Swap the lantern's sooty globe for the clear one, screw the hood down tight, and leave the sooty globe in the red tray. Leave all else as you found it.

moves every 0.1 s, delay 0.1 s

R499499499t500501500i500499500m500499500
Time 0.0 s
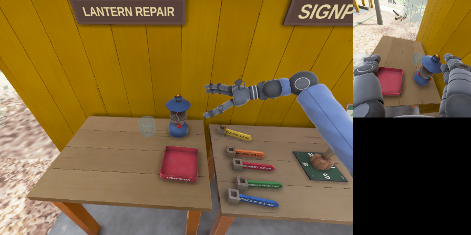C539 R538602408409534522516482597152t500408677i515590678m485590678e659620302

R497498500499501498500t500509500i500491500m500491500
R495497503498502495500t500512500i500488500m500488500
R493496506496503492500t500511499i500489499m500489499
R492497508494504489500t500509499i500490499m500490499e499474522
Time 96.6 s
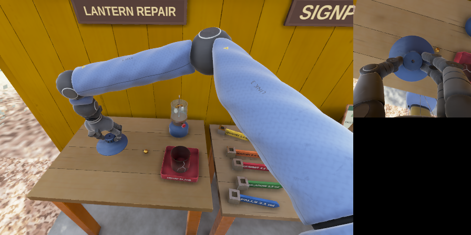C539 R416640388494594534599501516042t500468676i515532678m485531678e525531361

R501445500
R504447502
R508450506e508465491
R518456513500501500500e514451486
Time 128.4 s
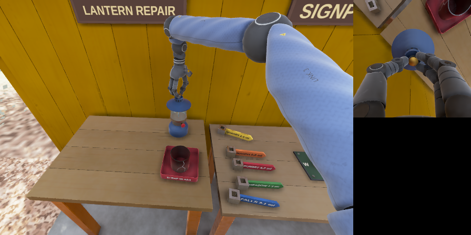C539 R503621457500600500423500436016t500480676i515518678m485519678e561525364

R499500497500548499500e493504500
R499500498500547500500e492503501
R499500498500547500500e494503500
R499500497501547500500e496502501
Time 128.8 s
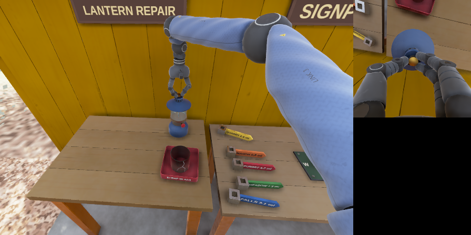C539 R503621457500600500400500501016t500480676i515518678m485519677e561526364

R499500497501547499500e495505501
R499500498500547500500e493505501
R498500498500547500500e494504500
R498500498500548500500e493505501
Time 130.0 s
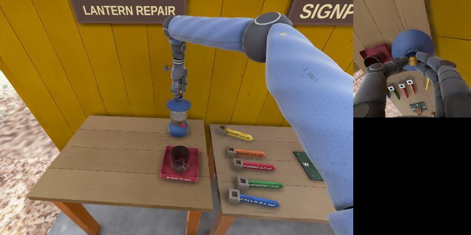C539 R502621456500600500549501587016t500480676i515518678m485519677e561525364

hold
R499499498500500499500
hold
Rt500508497i500493498m500493498
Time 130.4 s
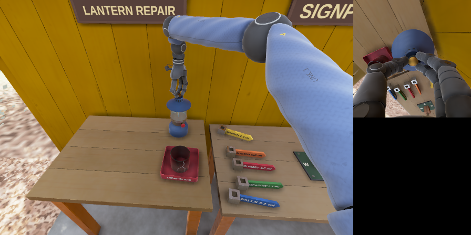C539 R502621456500600500554500584016t500480676i515518678m485519677e561525364

R499498498500499500500t500503499i500497499m500497499
R499498498500497500500t500499500i500501500m500501500e492500500
R499498498500494500500t500498500i500502500m500502500e493498499
R499498498500490500500t500497500i500503500m500503500
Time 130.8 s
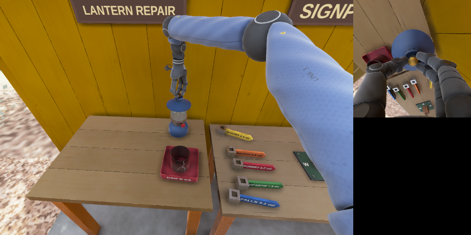C539 R502621456500600500552500586019t500479676i515520678m485520678e561524364

R500499498500476500500t500496500i500504500m500504500
R500499498500459500500t500495500i500506500m500505500
R500499499500450500500t500496500e491491498
R500498499500448500500t500497500m500503500
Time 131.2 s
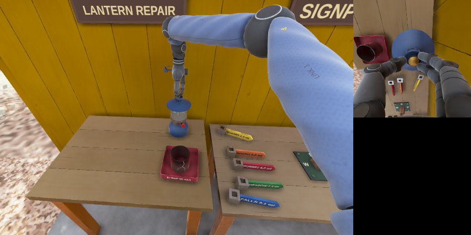C539 R503621456500600500510500599028t500474676i515525678m485525678e561521363

R500498499500448500500e489488497
R501499499500448500500
R500498500500447500500
R500499499500447500500e488487496
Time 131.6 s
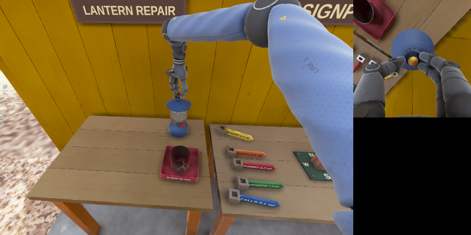C539 R503621456500600500437500578032t500472676i515527678m485527678e559514361

R499498500500448500500
R499498500500448500500
R499498500500448500500
R499499500500448500500e485487494
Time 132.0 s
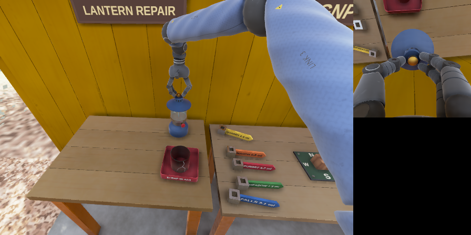C539 R503621457500600500401500511032t500472676i515527678m485527678e555507359

R499498500500447500500
R499498500500447500500
R498498499501450500500
R498499499501452500500
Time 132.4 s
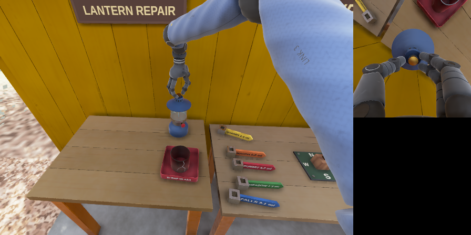C539 R503621457500600499422500438032t500472676i515527678m485527678e550500356

R499498499500452500500
R498499500500452500500
R497498500500453500500
R498499499500453500500
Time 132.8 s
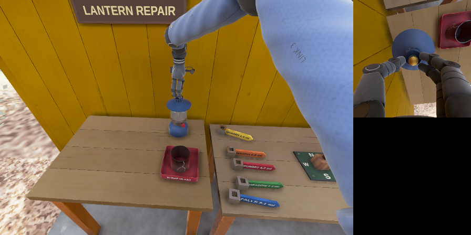C539 R503621457500600500481500402032t500472676i515527678m485527678e547496354

R498498498500452500500
R498498498500452500500
R497498498500453500500
R497499498500453500500
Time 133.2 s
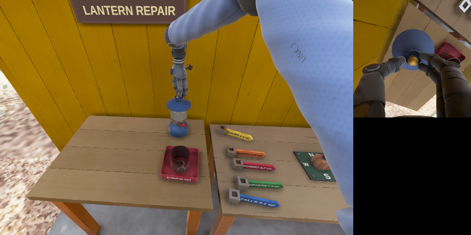C539 R502621457500600500550500413032t500472676i515527678m485527678e547496354

R498499498500452500500
R499499498500452500500
R499499498500452500500
R499498498500452500500
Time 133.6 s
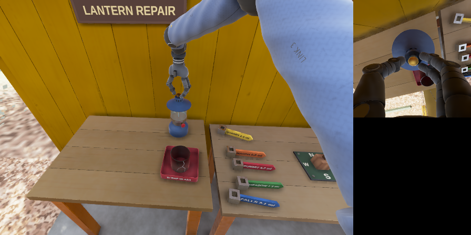C539 R502621457500600500594500466032t500472676i515527678m485527678e547496354

R499498497500453500500
R499499497500453500500
R499499498500452500500
R499499498500452500500
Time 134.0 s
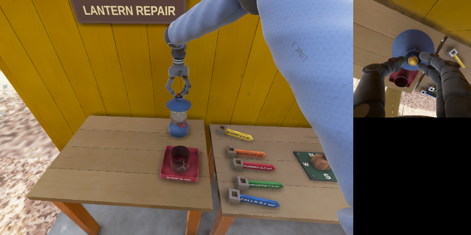C539 R502621456499600500593501535032t500472676i515527678m485527678e547496353

R499499498500452500500
R500499498500456499500
R500499498500472499500
R499499498500490500500
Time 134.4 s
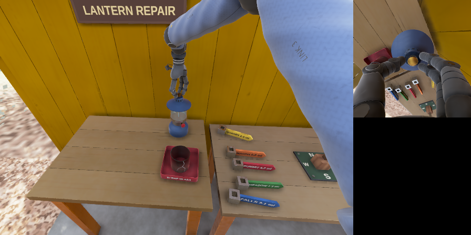C539 R502621456500600500552500585032t500472676i515527678m485527678e547495353

hold
hold
Rt500508500i500491500m500492500
R499499499500501500500t500511500i500488500m500488500
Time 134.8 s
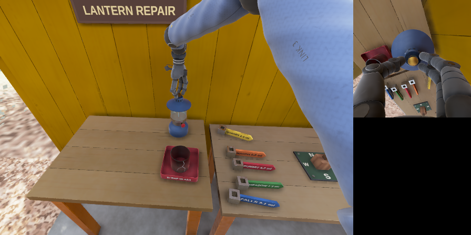C539 R502621456500600500549500587032t500472676i515527678m485527678e547495353

R499499499500502500500t500511500i500488500m500488500
R499498499500503500500t500501499i500499499m500499499
R499499499500504500500t500504498i500497498m500498498
R499499499500507500500t500509495i500494496m500495496
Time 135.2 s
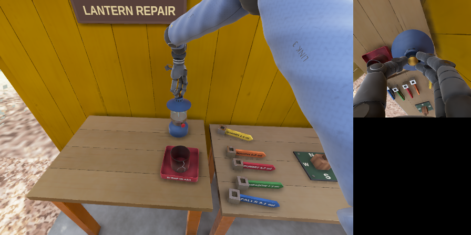C539 R502621456500600499552501585019t500478677i515519679m485520678e548496354

R498499499501515500500t500510496i500493497m500493497
R498499499501525500500t500511496i500492497m500492498
R499499499500538500500e505521510
R498500500500548500500e507529513
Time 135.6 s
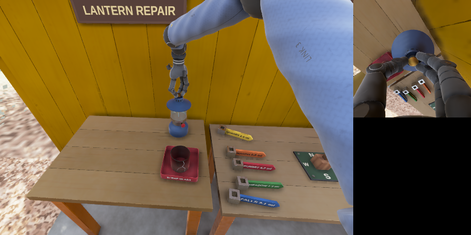C539 R502622456499600500574500567016t500480676i515518677m485519677e550497354

R498500500500553500500
R499500500500554500500
R499499500500555500500
R499499500500555499500
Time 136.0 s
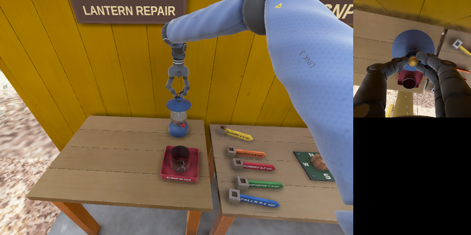C539 R502622457499600500600501496016t500480676i515518677m485519678e555506358

R499500499500554500500
R500499499500554500500
R500500499500554500500
R500500499500554499500
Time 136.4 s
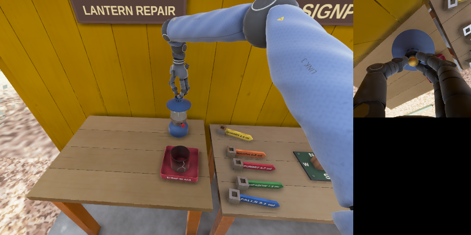C539 R502622457499600500566501425016t500480676i515518677m485519678e558515361

R500499498500553500500
R500499498500552500500
R500500498500552500500
R500499498500552499500
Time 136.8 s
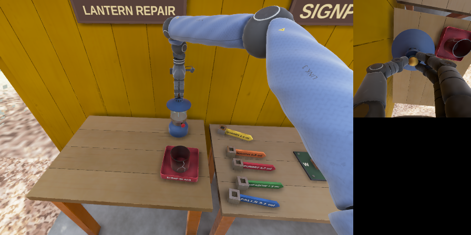C539 R503622457499600500493500400016t500480676i515518677m485519678e560522363

R500499498500550499500e494514502
R499500498500548500500e493508502
R500499497501548500500e495504502
R499499497501548499500e494504501
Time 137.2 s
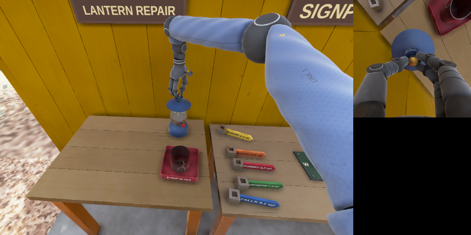C539 R503622457500600500428500431016t500480676i515518677m485519678e561526364

R499499497500547500500e493504501
R499499498500547500500e493503500
R499499498500547500500e495505500
R499499497500547500500e494505501
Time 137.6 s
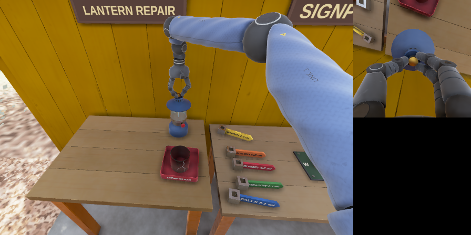C539 R503622457500600500400500494016t500480676i515518677m485519678e561525364

R499499497500547500500e494505501
R498499498500548500500e493504501
R498499498501548500500e494505502
R498499498501547499500e492504501
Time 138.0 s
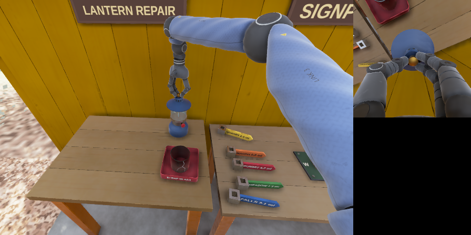C539 R503622456500600500420500560016t500480676i515518677m485519678e562525364

R498499498500547500500e492504501
R498499498500547500500e492504501
R498499498500547500500e494504500
R498498498501548500500e495504501
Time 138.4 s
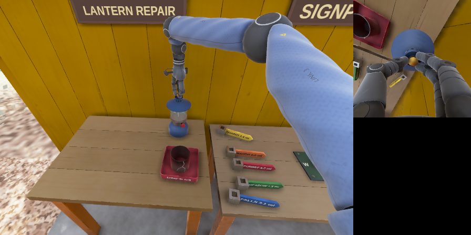C539 R503622456500600500477500597016t500480676i515518677m485519678e561525364

R498498498501548500500e493504502
R498498499500549500500e492503500
R498497499500538500500
R499497498500519500500
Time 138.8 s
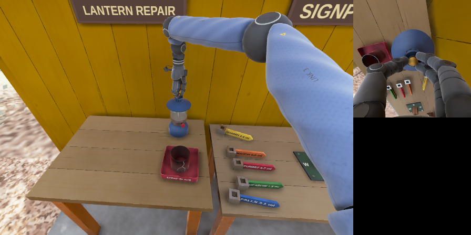C539 R502622456500600500545500589016t500480676i515518677m485519678e561525364

hold
hold
R499497498500499500500t500508498i500495499m500494498e491499500
R499497498500497500500t500503499i500498499m500498499e492497499
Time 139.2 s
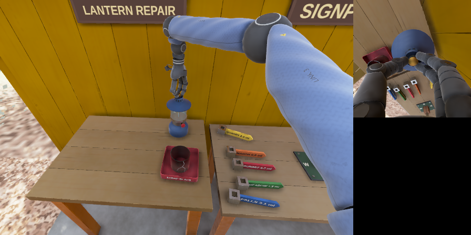C539 R502622456500600499553501585016t500480676i515518677m485519678e561525364

R499497498500494500500t500499500i500501500m500501500e492498499
R499497498500488500500t500498500i500502500m500502500
R500497498500473500500t500497500i500503500m500503500
R500498498500458500500t500496500i500504500m500504500
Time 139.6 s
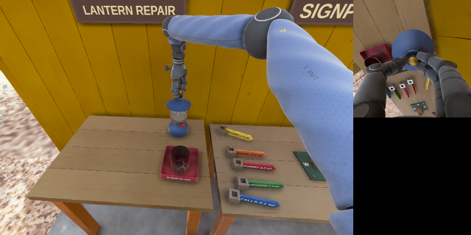C539 R502621456500600499540501591021t500478676i515521678m485521678e561523363

R500499498500450500500t500495500i500505500m500506500e491491498
R500499499500448500500t500496500
R500499499500447500500t500497500i500503500
R500499499500446500500e489489497
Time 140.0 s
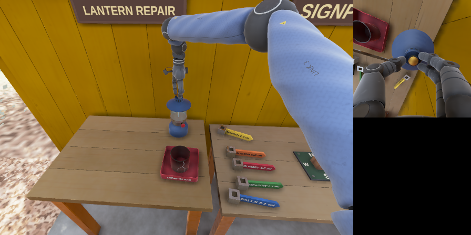C539 R503621456500600499469500595031t500473676i515526678m485526678e560518362

R500498500500446500500
R500498500500445500500
R499499500500445500500e486486495
R499499499500444500500
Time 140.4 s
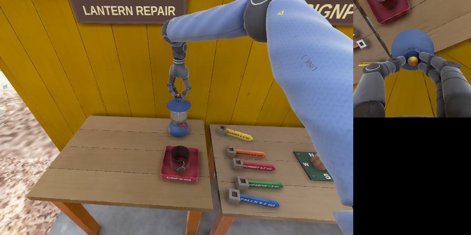C539 R503621456500600500410500543033t500472676i515527678m485527678e557511360

R499498499500444500500
R499498500500444500500
R499498501500445500500e483487493
R499498501501445500500
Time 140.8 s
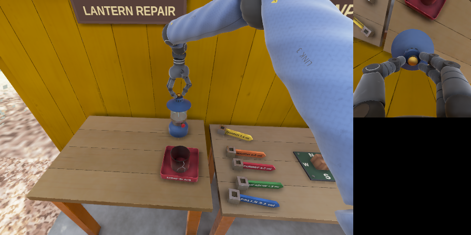C539 R503621457500600499408500462033t500472676i515527678m485527678e552503357

R498498499500446500500
R498498499500449500500
R497499499500451500500
R498499500500452500500
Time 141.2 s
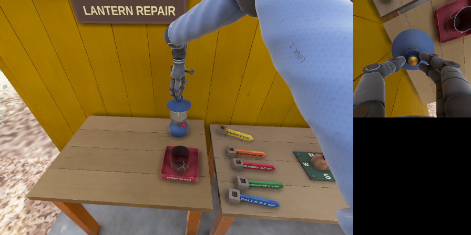C539 R503621457500600500462500408033t500472676i515527678m485527678e547496354

R498499499500452500500
R498498499500452500500
R497498498500451500500
R497498498500451500500
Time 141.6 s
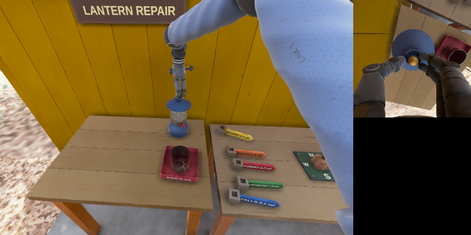C539 R502621457500600500532500405033t500472676i515527678m485527678e547496354

R498499498500452500500
R499499498500452500500
R499499498500451500500
R498498498500451500500
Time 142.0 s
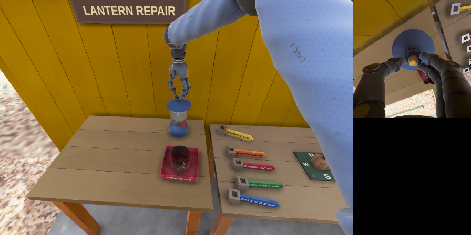C539 R502621457500600500587500450033t500472676i515527678m485527678e547496354

R498498497500452500500
R499498497500452500500
R499499498500451500500
R499499498500451500500
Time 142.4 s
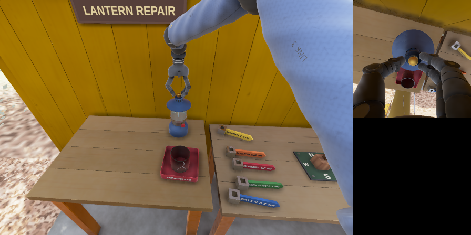C539 R502621456500600500598500519033t500472676i515527678m485527678e547495353

R499499497500452500500
R500499497500452499500
R500499498500457499500
R499499499500475500500
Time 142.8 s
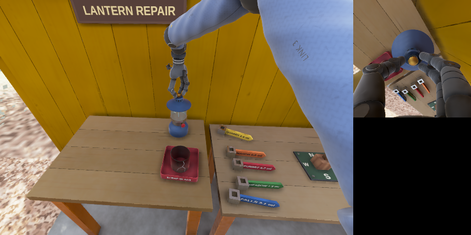C539 R502621456500600500561500579033t500472676i515527678m485527678e547495353

hold
hold
Rt500501500i500498500m500498500e499510505
R499499498500501500500t500510500i500490500m500490500
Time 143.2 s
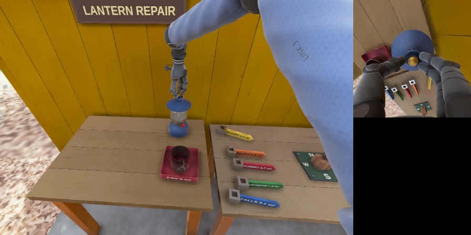C539 R502621456500600500550500587033t500472676i515527678m485527678e547495353

R499500498500502500500t500512500i500488500m500488500
R499499499500503500500t500508500i500493500m500492500
R499498499500505499500t500502499i500498499m500497499
R499499499500507499500t500506497i500495497m500495497
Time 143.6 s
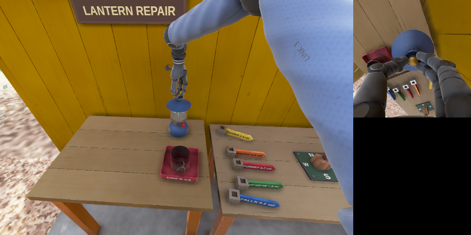C539 R502621456499600500553500585018t500479677i515519679m485520679e548496354

R498499499500515500500t500510495i500492496m500491496
R498499499500525500500
R499500499500538500500t500511496i500491497m500490497
R498500500500548500500e509528511
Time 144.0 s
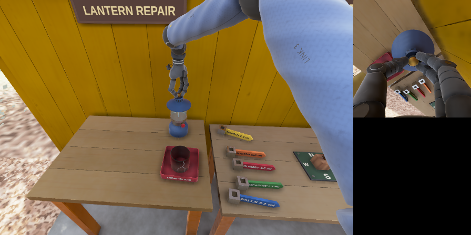C539 R502622456500600500575500567016t500480676i515518677m485520678e549498355

R498499500501553500500
R499500500500554500500
R499500499500554500500
R499499499500554500500
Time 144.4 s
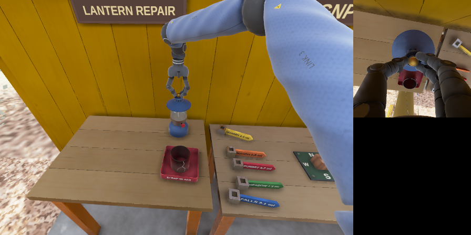C539 R502622457499600500600501495016t500480676i515518677m485519678e554507359

R499500499500554500500
R499500499500555500500
R499500499500555500500
R499500498500554500500
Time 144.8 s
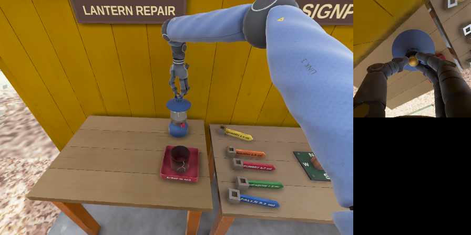C539 R502622457499600500565501424016t500480676i515518678m485519678e558515361

R499500498500553499500
R499500498500552499500
R499499498500551500500
R499499498500551500500
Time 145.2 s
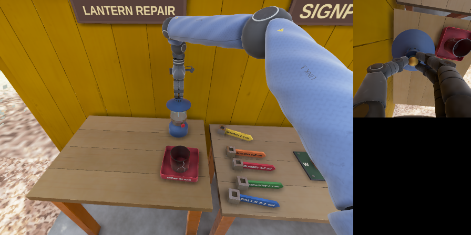C539 R503622457500600500492500400016t500480676i515518678m485519678e559522363

R500500498500550500500e494514503
R499499498501549500500e495507502
R499499498501548500500e496504501
R499499498500547500500e493505501
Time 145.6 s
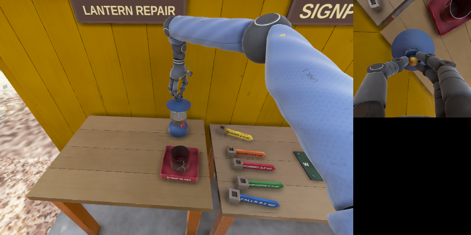C539 R503622457500600500427500432016t500480676i515518678m485519678e561526364

R499499498500547500500e492504501
R499500498500547500500e493503501
R499499498500547500500e493504501
R499499498501547500500i500493498e494504502
